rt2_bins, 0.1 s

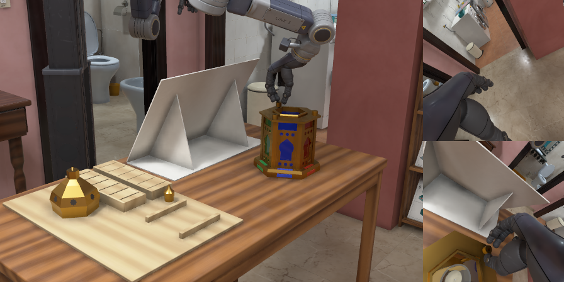R 515 -197 185, 1 1 -100, -63 78 0, 17, tips 14 31 124, 24 63 125, 6 63 125, -10 40 66, -21 40 60. L 244 548 355, 0 0 -100, -50 -86 0, 96, tips 15 12 123, 21 -106 124, 4 -106 125, -13 -107 122, -28 -104 102. Base. Camera 283 -1621 553, 3 94 -33, 100 -3 1

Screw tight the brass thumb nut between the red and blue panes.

0 128 128 127 129 129 159 211 128 128 128 128 128 128 128 128 128 128 128 128 128 128 128 128 128 128 128 128 128 0 128 128 128 128 128 128 128 128 128 128 128 128 128 128 128 128 128 128
